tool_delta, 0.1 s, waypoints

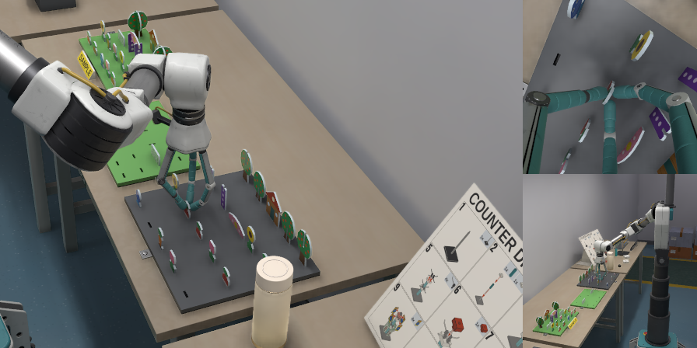R -86 1090 1336, 0 100 0, 91 0 41, 8, tips 0 -10 200, 9 5 200, -9 5 200. Base. Camera 1124, 3 60 80, 100 -5 0

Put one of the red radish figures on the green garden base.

R500500501500500500494t500500499i499500500m505497500 B500500500
